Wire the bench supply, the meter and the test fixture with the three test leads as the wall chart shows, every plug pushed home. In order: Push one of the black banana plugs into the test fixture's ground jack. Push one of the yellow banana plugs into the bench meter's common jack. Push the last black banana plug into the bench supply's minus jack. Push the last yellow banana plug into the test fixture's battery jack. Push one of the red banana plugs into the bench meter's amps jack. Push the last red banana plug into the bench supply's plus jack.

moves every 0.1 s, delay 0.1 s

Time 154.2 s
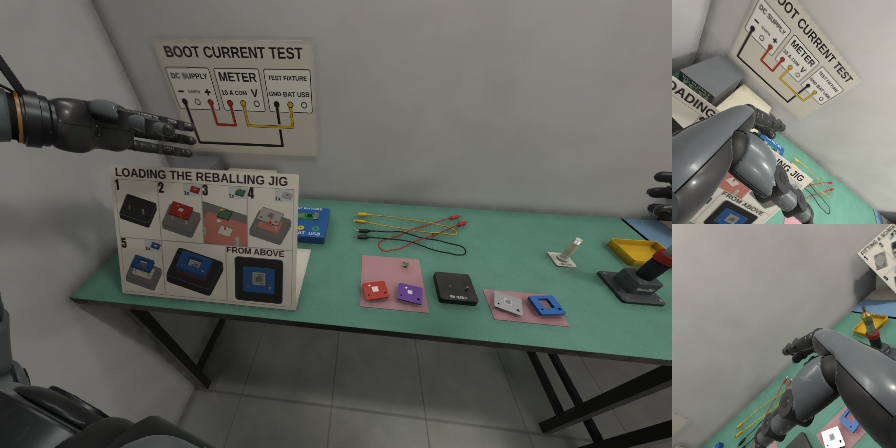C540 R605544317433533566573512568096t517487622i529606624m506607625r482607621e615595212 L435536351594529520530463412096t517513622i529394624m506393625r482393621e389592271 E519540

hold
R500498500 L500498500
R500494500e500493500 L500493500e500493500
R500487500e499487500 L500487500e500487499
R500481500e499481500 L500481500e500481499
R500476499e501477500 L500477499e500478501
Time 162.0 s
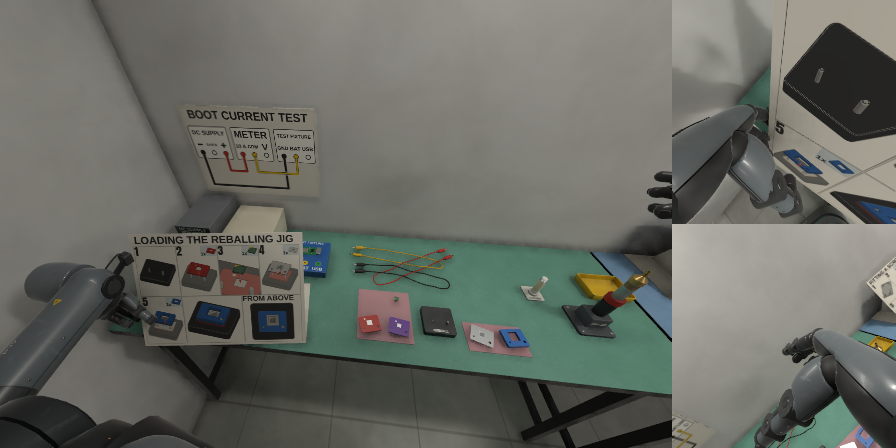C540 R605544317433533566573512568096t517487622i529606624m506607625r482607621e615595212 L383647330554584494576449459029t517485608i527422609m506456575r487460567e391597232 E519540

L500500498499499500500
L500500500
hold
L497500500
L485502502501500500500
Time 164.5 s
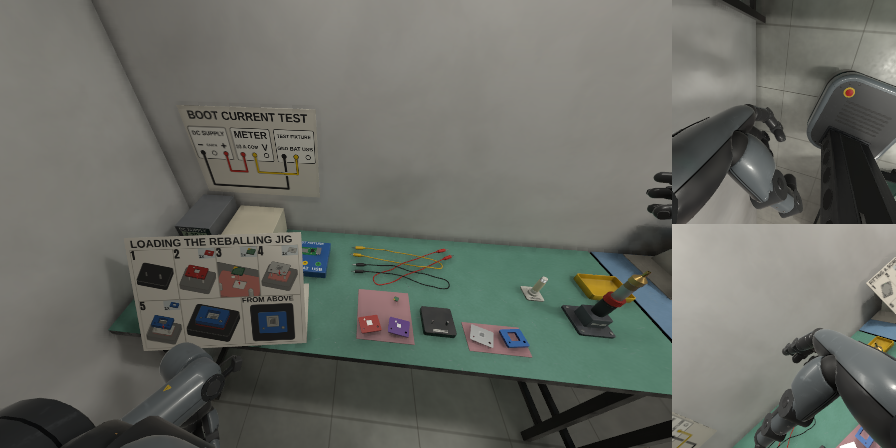C540 R605545317433533566573512568096t517487622i529606624m506607625r482607621e615595212 L438679268543547423554418481029t517485608i527423609m506456575r487460567e397600223 E519540

L527509482496504498500
L515505490
hold
L500500500500500500500
hold
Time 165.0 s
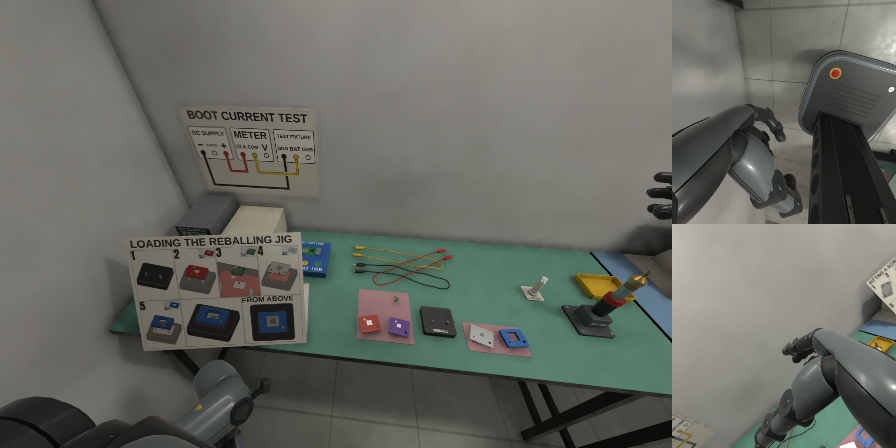C540 R605545317433533566573512568096t517487622i529606624m506607625r482607621e615595212 L450683260539540417551416483029t517485608i527423609m506456575r487460567e401604224 E519540

hold
B500500505
B500500513
B500500524
R499500501 B500500534
B500500543
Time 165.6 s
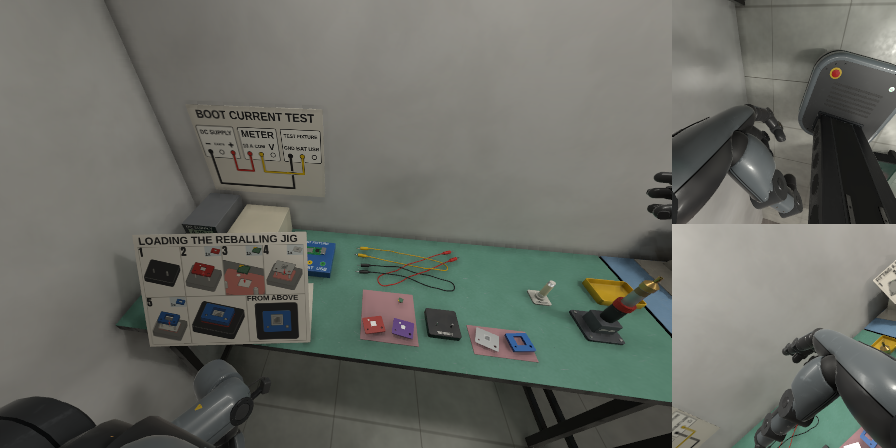C540 R605545317433533566573512568096t517487622i529606624m506607625r482607621e615595212 L449683260539540417551416483029t517485608i527423609m506456575r487460567e401604224 E519540

R499500501 B500500550
R499499501 B500500557
B500500563
L499500499 B500500569
B500500573
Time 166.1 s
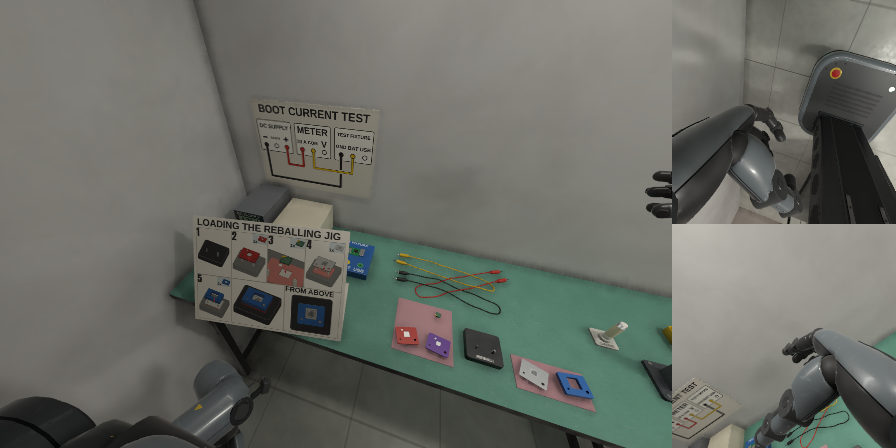C540 R605544317433533566573512568096t517487622i529606624m506607625r482607621e615595212 L449683260539540417551416483029t517485608i527423609m506456575r487460567e401604224 E519540

R499500500 B500500577
B500500580
B500500582
B500500582
B500500580
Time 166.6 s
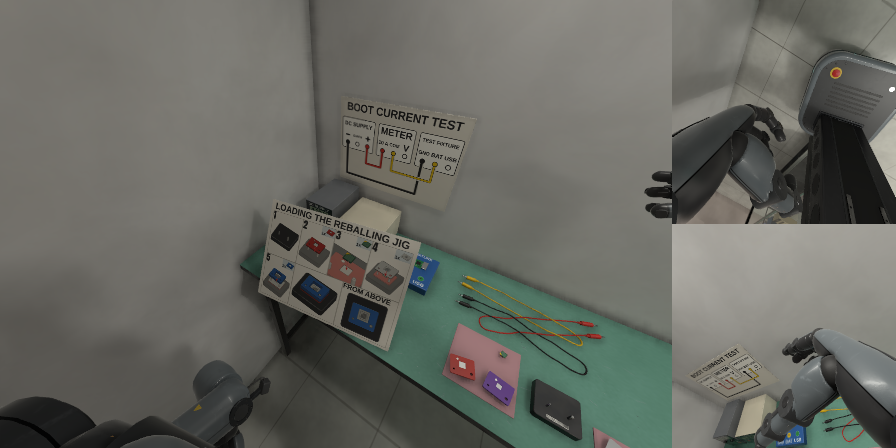C540 R605544317433533566573512568096t517487622i529606624m506607625r482607621e615595212 L449683260539540417551416483029t517485608i527423609m506456575r487460567e401604224 E519540

R500500500 B500500578
B500500575
B500500570
B500500564
B500500558
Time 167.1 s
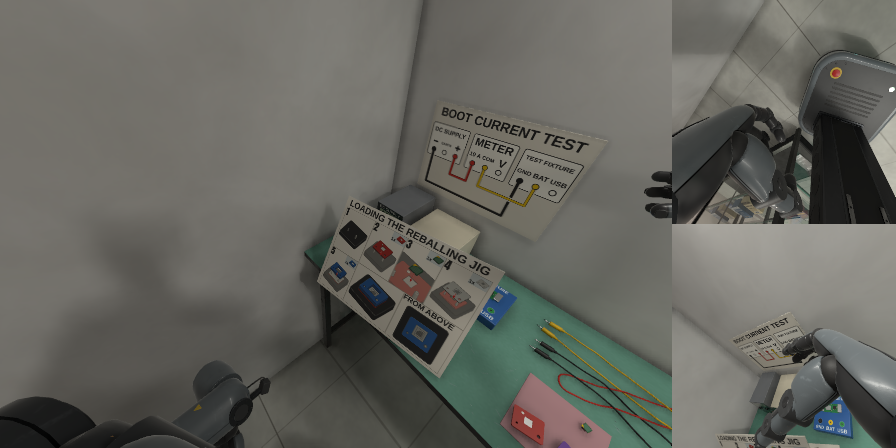C540 R605544317433533566573512568096t517487622i529606623m506607625r482607621e616595212 L449683260539540417551416483029t517485608i527423609m506456575r487460567e401604224 E519540

B500500550
R501500499 B500500542
B500500533
L501500500 B500500524
B500500515
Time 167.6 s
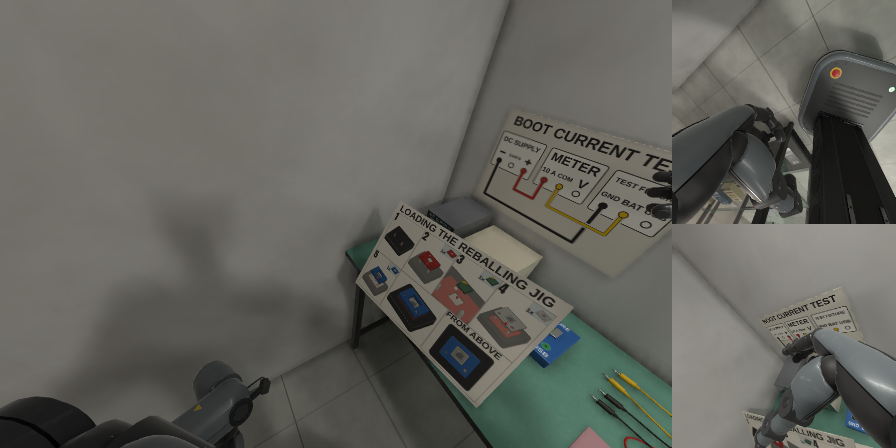C540 R605544317433533566573512568096t517487622i529606624m506607625r482607621e616595212 L449683260539540417551416483029t517485608i527423609m506456575r487460567e401604224 E519540

R501500499 L500500501
B507500501
B519500500
R501501503 L501500502499500500500 B533500501
B545500503
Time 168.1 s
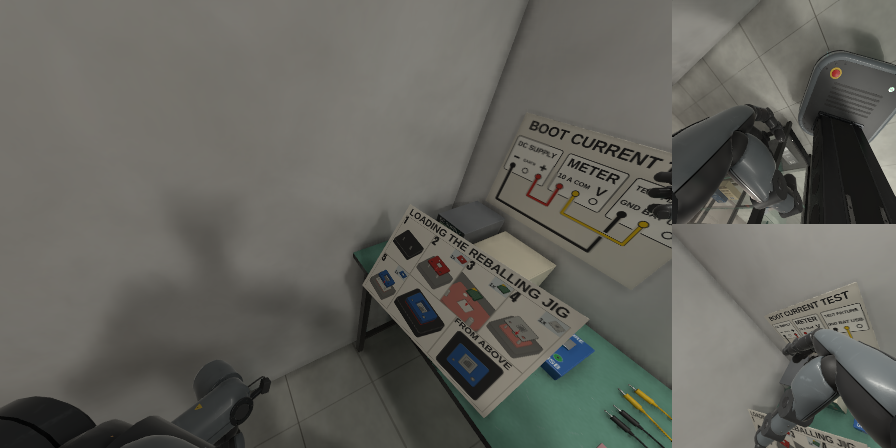C540 R605544317433533567573511568096t517487622i529606624m506607625r482607621e616595214 L450683261539541418551416482029t517485608i527423609m506456575r487460567e401604226 E519540

B553500504
B559500504
B562500504
B560500504
B556500505
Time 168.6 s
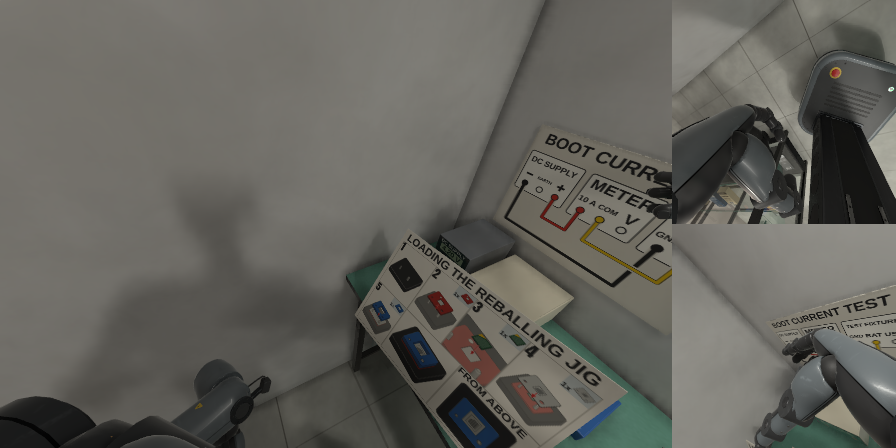C540 R605544317433533566573512568096t517487622i529606623m506607625r482607621e615595212 L450683260539540417551415483029t517485608i527423609m506456575r487460567e401604224 E519540

B549500504
B539500503
B527500502
B513500501
hold
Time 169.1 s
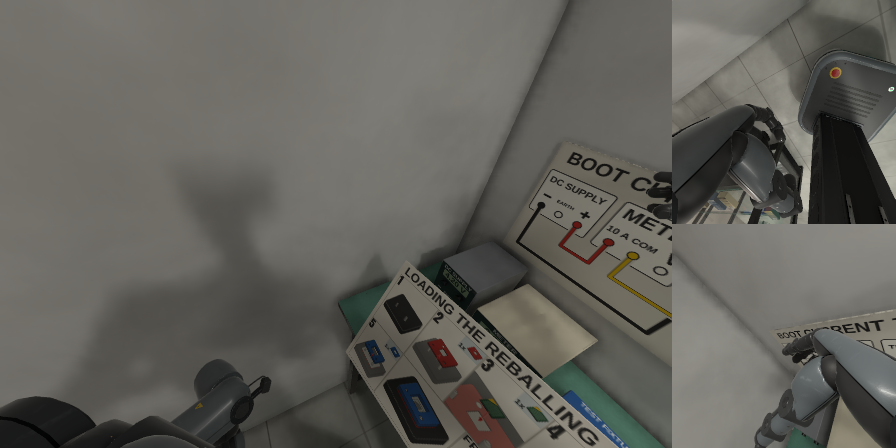C540 R605545317433533566573512568096t517487622i529606623m506607625r482607621e615595211 L449683260539540417551415484029t517485608i527423609m506456575r487460567e400604223 E519540

hold
hold
hold
hold
L500500500
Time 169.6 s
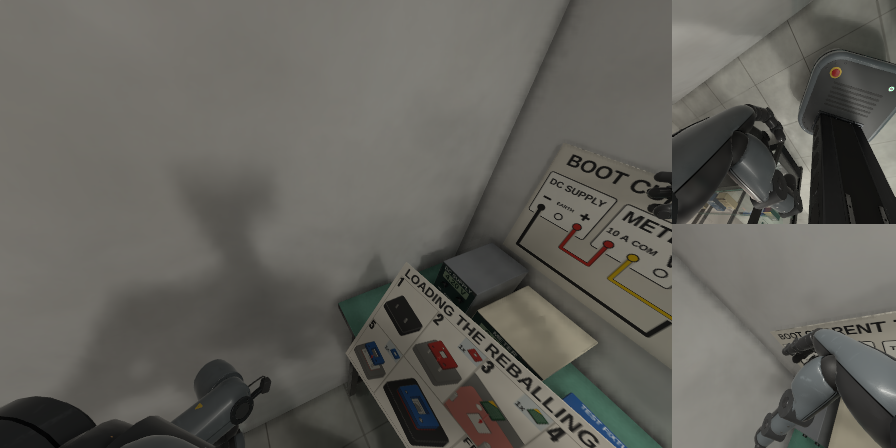C540 R605544317433533566573512568096t517487622i529606623m506607625r482607621e616595212 L450683260539540417551415483029t517485608i527423609m506456575r487460567e401604225 E519540

hold
hold
hold
hold
E490501
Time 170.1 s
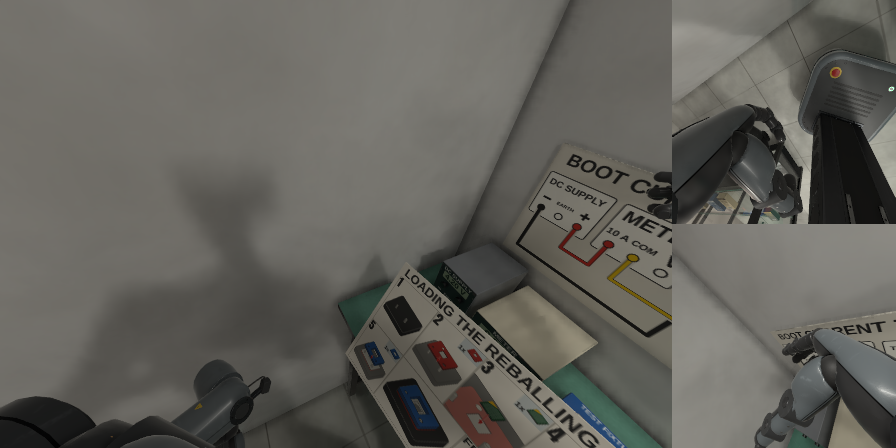C540 R605544317433533566573512568096t517487622i529606623m506607625r482607621e615595212 L449683260539540417551415483029t517485608i527423609m506456575r487460567e401604224 E519540

E466502
E433505
E400507
E375509
E360510
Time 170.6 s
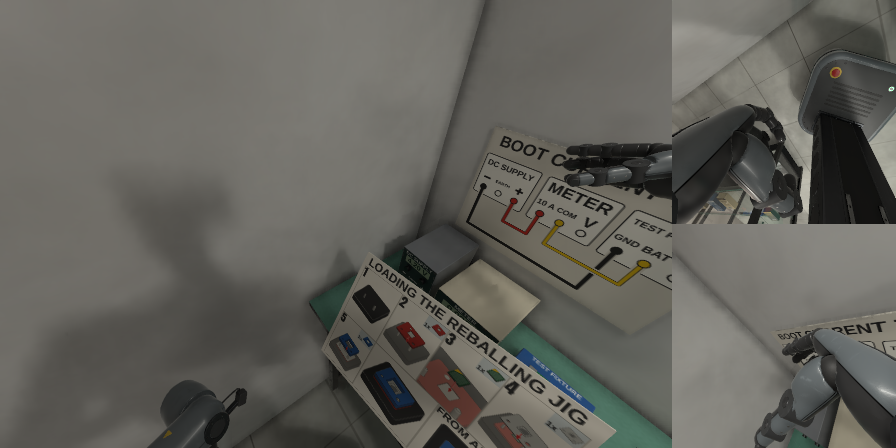C541 R582544339419533549555512583096t517487622i529606623m506607625r482607621e616595240 L444682248557540429553415496029t517485608i527423609m506456575r487460567e405604202 E506541

E359510
E371509
E395507
E429505
hold
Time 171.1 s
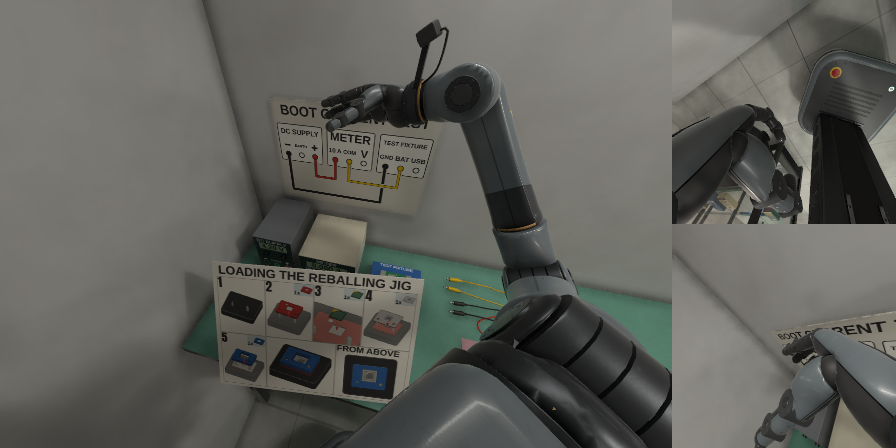C544 R490543367407533484487512598096t517487622i529606623m506607625r482607621e581594314 L446681207590540484543415532029t517485608i527423609m506456575r487460567e447603146 E465544

hold
hold
hold
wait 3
Rm500499500
Rm500485500r501492501
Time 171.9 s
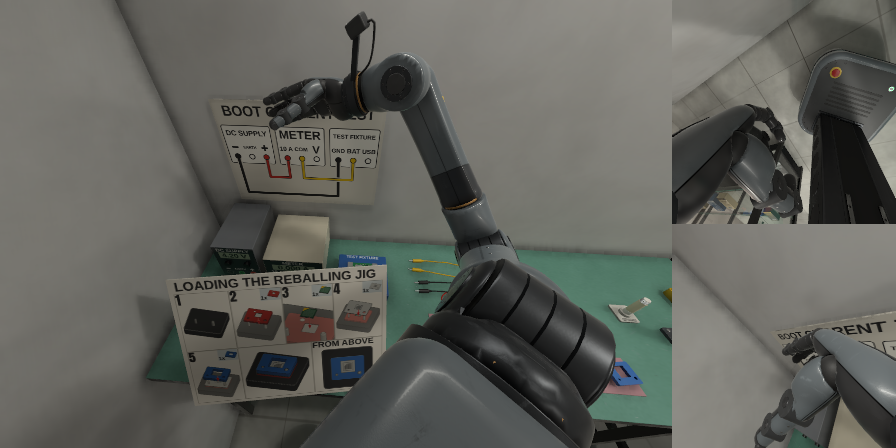C544 R472543365410533472474512596096t517487622i529606623m506607625r482607621e570594324 L449681200592540496538415537029t517485608i527423609m506456575r487460567e458603140 E457545

Rm500453486r503463497
Ri500499500m500446466r505438472
Rm500460455r504448451
Rm500483466r501475456
Rr500495477
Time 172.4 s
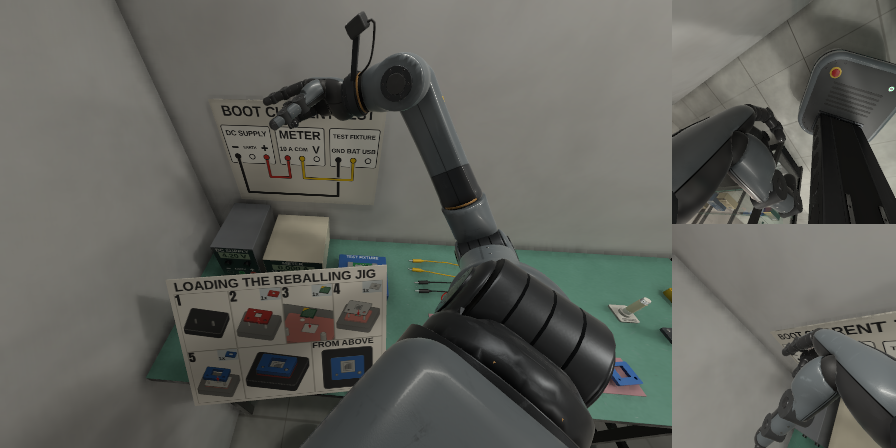C544 R472543364410533472474512596072t517487622i529605624m506546585r487541583e570594324 L449681200592540496538415537029t517485608i527423609m506456575r487460567e458603140 E457545

hold
Rr500500495
R505506500500500499500t500505502i499490502
R514516501501501497500t500511502i498484500
R524525501501502494500t500511501i499485497
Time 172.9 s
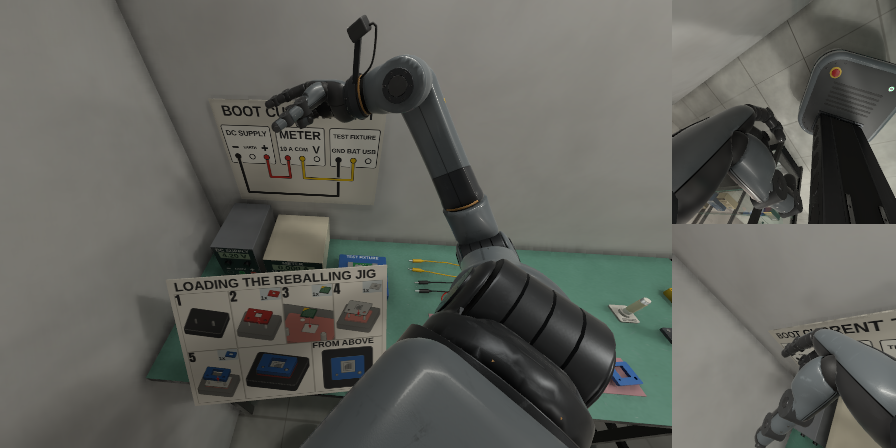C544 R474545365410535472475512596065t517490623i528599625m506544575r487540567e571594323 L449681200592540496538415537029t517485608i527423609m506456575r487460567e459603140 E457545

R530532500501502492500t500510500i499489491
R534536500502502492500t500509495i499489485
R535537499502503491500t500512488i499489488
R534537499501503491500t500512485i499489494e515512466
R534537499501503491500t500510489i499490499e513511465
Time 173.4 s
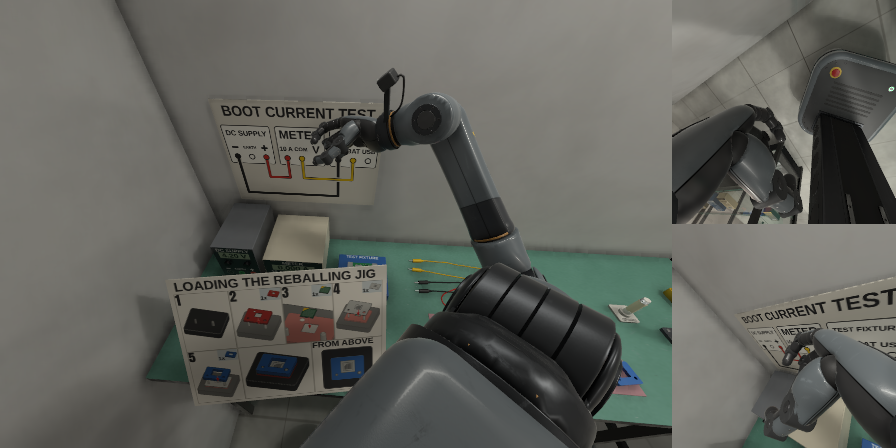C544 R491564365415548478482512598033t517510616i527576609m506544575r487540567e580601308 L449681200592540496538415537029t517485608i527423609m506456575r487460567e458603140 E457545

R534537499501504491500t500510495i500495500e513508464
R535537498501504491500t500510499i499495500e512506463
R535537497500504491500t500506500i500499500e511504464
R535537497500504491500t500501499i499495498m500500498r500500498e509502464
R534537497501504490500t500498499i500498500m500500499r500500499e507501464
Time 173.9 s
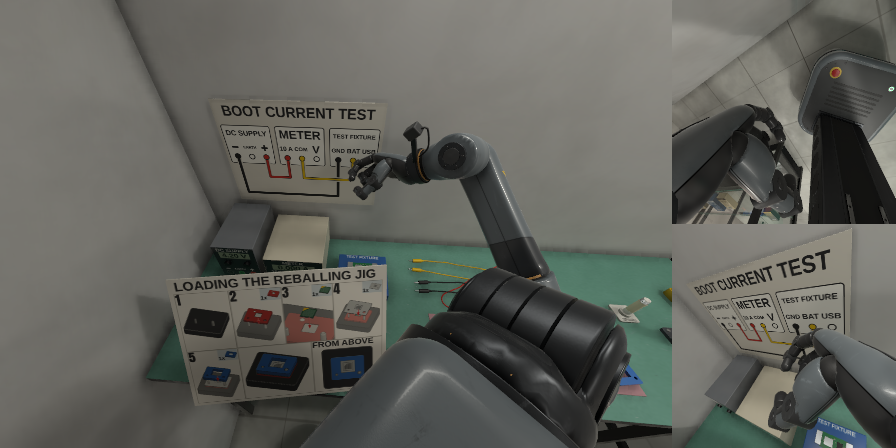C544 R511585364423562485492513599015t517524608i526567609m506544575r487540567e587605288 L449681200592540496538415537029t517485608i527423609m506456575r487460567e458603140 E457545

R534537497501505490500t500502499
R534537496500505490500t500504500i500501501m500500501r500500501
R534537495500505490500t500504500
R534537494500506490500t501504499i500495498m500500499r500500499
R534537493500506489500t500501500i500500499m500501500r500501500e499497468
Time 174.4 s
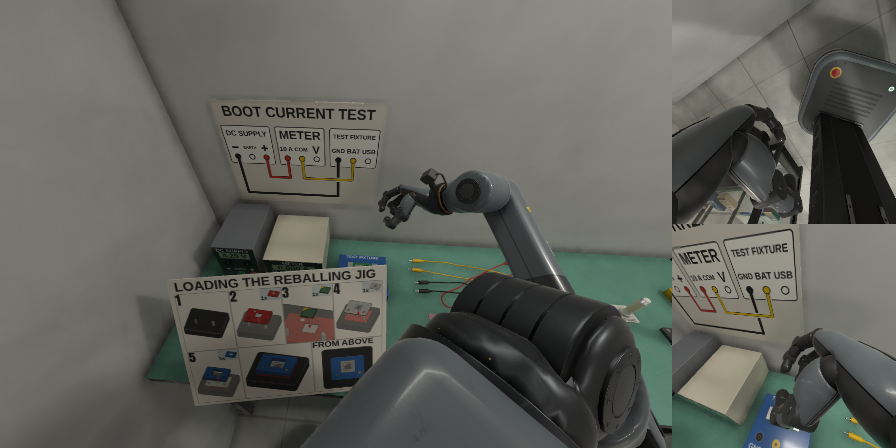C544 R530606362434575493503512599012t517526607i526565609m506544575r487540567e590605268 L449681200592540496538415537029t517485608i527423609m506456575r487460567e458603140 E457545

R533538493500506488500i500501500
R532538492500506488500m500500501r500500501
R531538491500507488500i500501501
R531538490499507487500e496495476
R530539489499507486500e495496478
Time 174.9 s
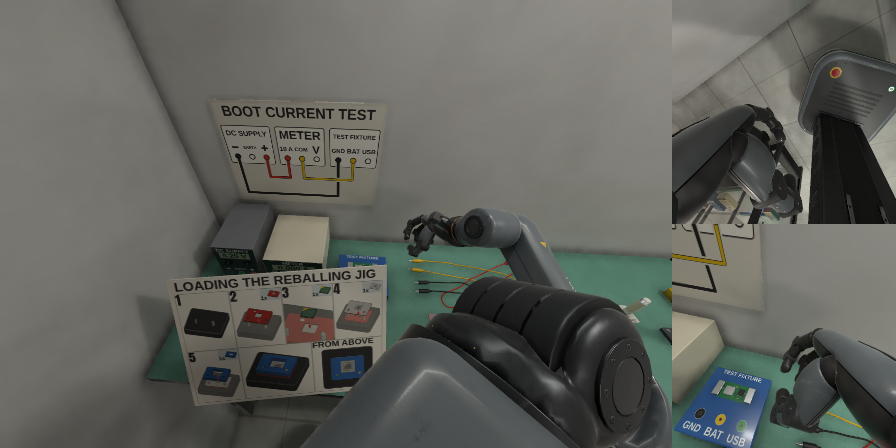C544 R549628358452588500518510598011t517527607i526565609m506544575r487540567e590602251 L449681200592540496539415537029t517485608i527423609m506456575r487460567e458603140 E457545

R528539487499506486500e494496479
R525539484498506486500e493496480
R522539482498506485500e499490483
R517535482498505487500e504487486
R511528483498502490500e499492487
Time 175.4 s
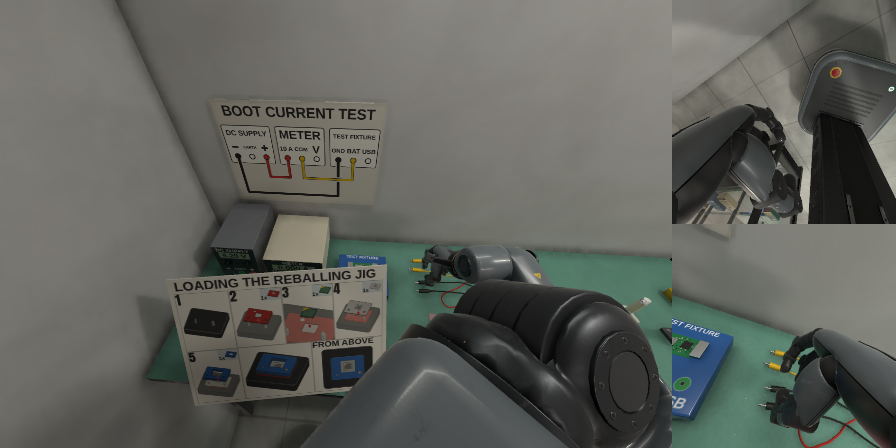C544 R564649350477597501531506595011t517527607i526565609m506544575r487540567e587599240 L449681200592540496538415537029t517485608i527423609m506456575r487460567e458603140 E457545

R505519487499501494500e495497490
R501508494
hold
hold
R498499498499504501500t500494500i501506500e502499501
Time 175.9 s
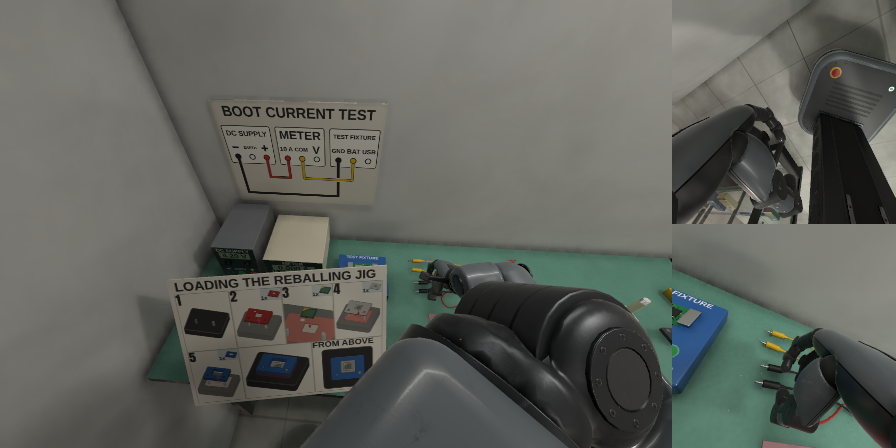C544 R566656345484599500533505594011t517527607i526565609m506544575r487540567e587597236 L449681200592540496538415537029t517485608i527423609m506456575r487460567e458603140 E457545

R495498495498509502500t500489500i501511500e504497501
R492497493498513503500t500486505i501515505e502498500
R490497493498516504500t500485512i501517513e500500500
R490497493497516504500t500483515i501514514e500501501
R491498493497515504500t500487510i501512509e500501502
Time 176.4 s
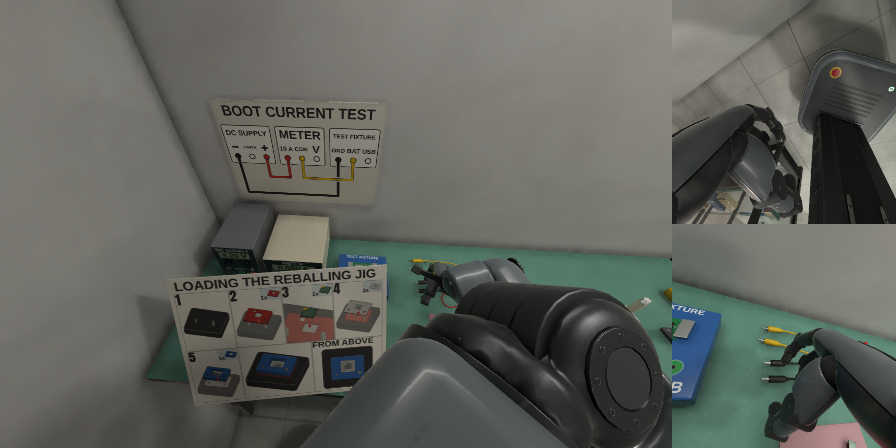C544 R563655342479598501552510585039t517509617i527586620m506544575r487540567e587596236 L449681200592540496538415537029t517485608i527423609m506456575r487460567e458603140 E457545

R493505495498511503500e498503501
R496511497499506502500i500503501
R499513499t500497500i500501500
R500512500
R500510500
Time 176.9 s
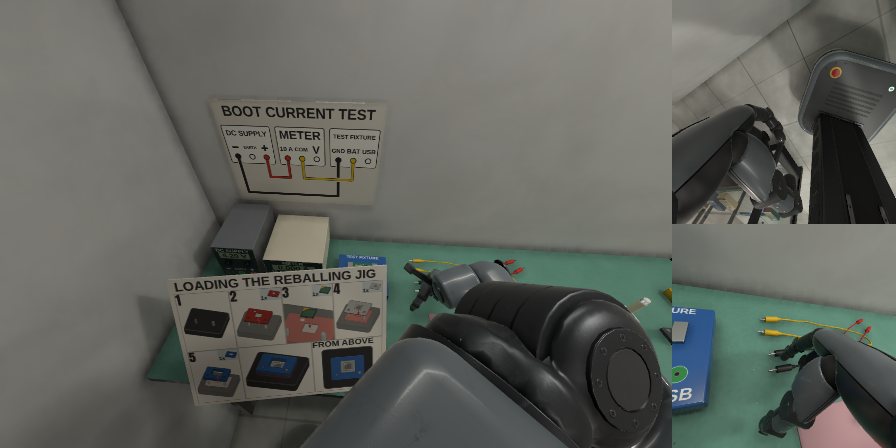C544 R560659341475597502563515576055t517498624i528595625m506544575r487540567e586597236 L449681200592540496538415537029t517485608i527423609m506456575r487460567e458603140 E457545

R500508500e504498503
R500505497e505496501
R501502494e502495496
R502500492e503492494
R502500491e505490495
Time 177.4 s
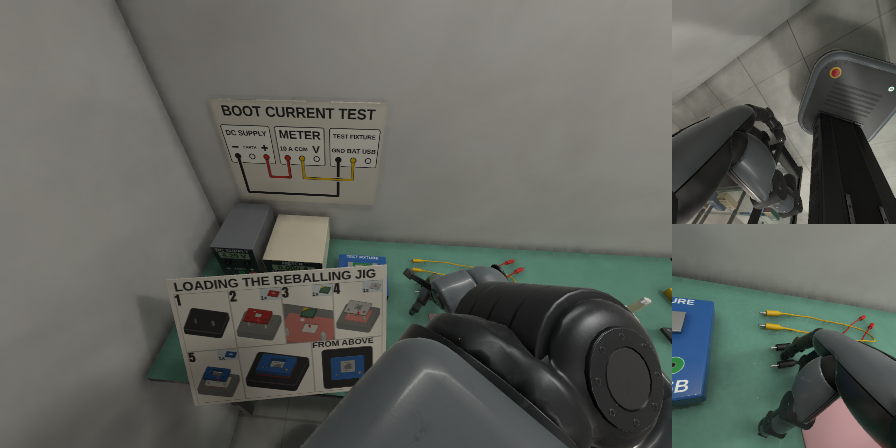C544 R560662339475597502563514577057t517497624i528596625m506544575r487540567e587596236 L449681200592540496538415537029t517485608i527423609m506456575r487460567e458603140 E457545

R501500491e504491494
R501500491
R502500492
R502499494
R501496498
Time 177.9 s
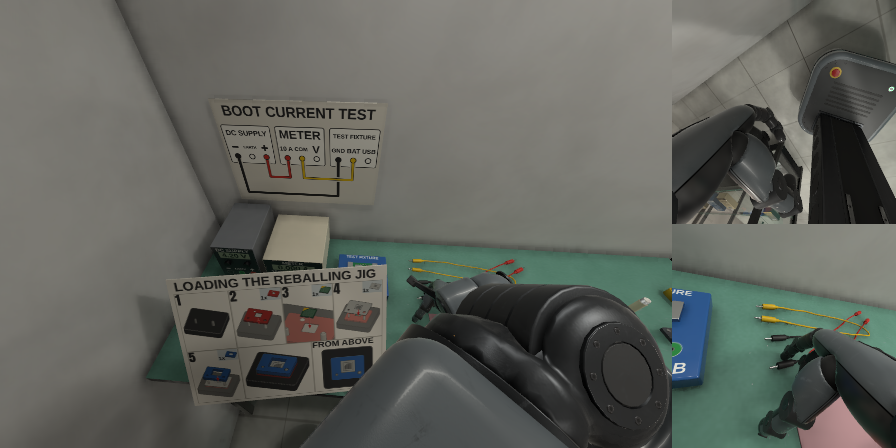C544 R561662334475597502563514577057t517497624i528596625m506544575r487540567e588592232 L449681200592540496538415537029t517485608i527423609m506456575r487460567e458603140 E457545

R501493501
R500489502
R500487501
R500491500
hold
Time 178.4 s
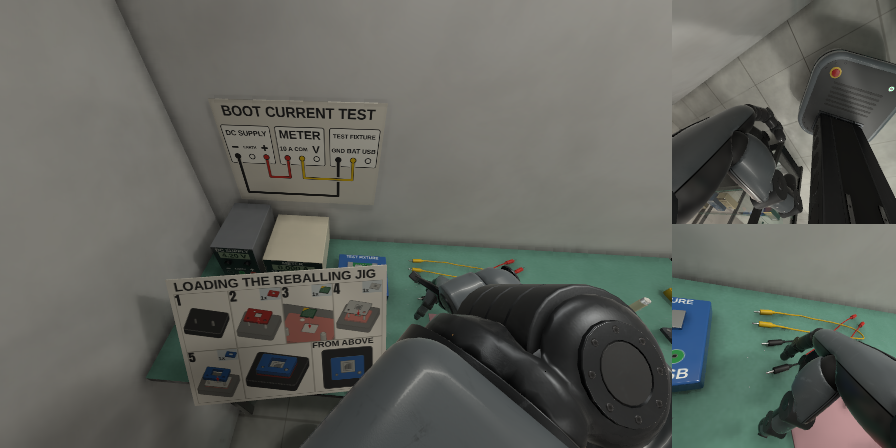C544 R561657334475597502563514577057t517497624i528596625m506544575r487540567e590590232 L449681200592540496538415537029t517485608i527423609m506456575r487460567e458603140 E457545

hold
hold
R498498511495500500500t500506500i500495500
R497496522490499499500t500509496i499489493
R499492530488494500500t500512490i499489491e514515549
R503490530489490501500t500512485i499489485e514507546
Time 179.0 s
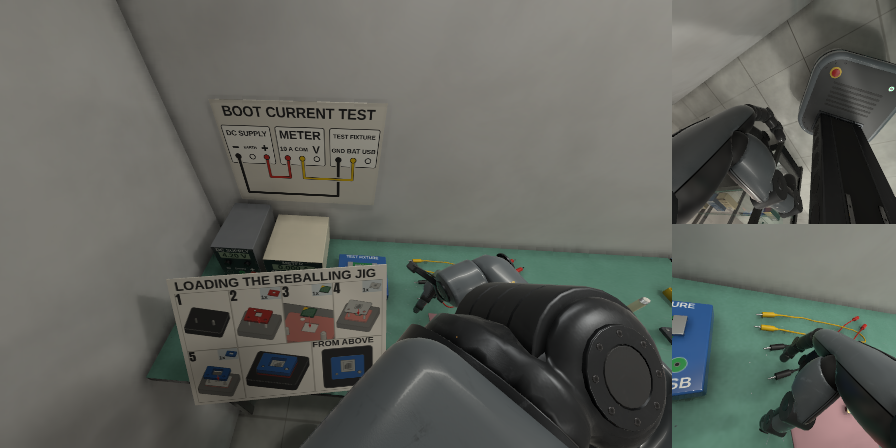C544 R561656339476597495562520576048t517502623i527589624m506544575r487540567e593593241 L449681200592540496538415537029t517485608i527423609m506456575r487460567e458603141 E457545

R508493519495486502500t500511488i499490490e512497524
R513499505502484503500t500510493i499490494e507489497
R514502492508485500500t500510498i499490499
R513504484511488496500t500505499i499495499
R509506483511491495500i499495500
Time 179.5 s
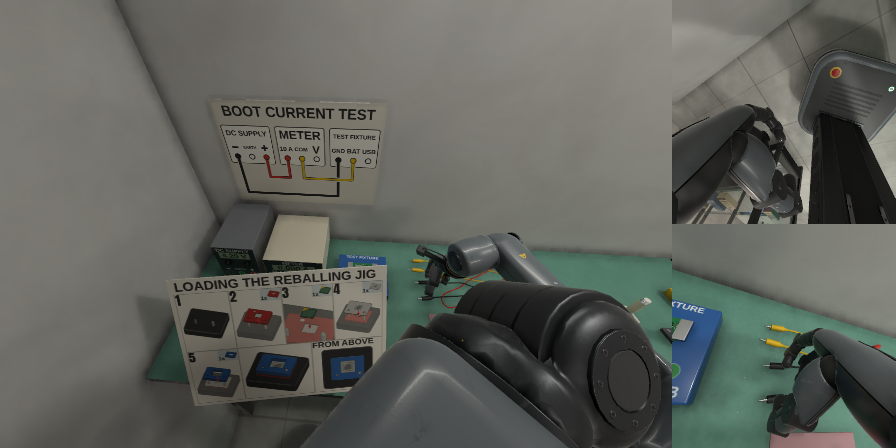C544 R565654345477596484542524588020t517521608i526571609m506544575r487540567e597591248 L449681200592540496538415537029t517485608i527423609m506456575r487460567e458603140 E457545

R505506487509494495500
R503504493505497497500t500501500
Rt500503500
Rt500504500
Rt500501500i500498499
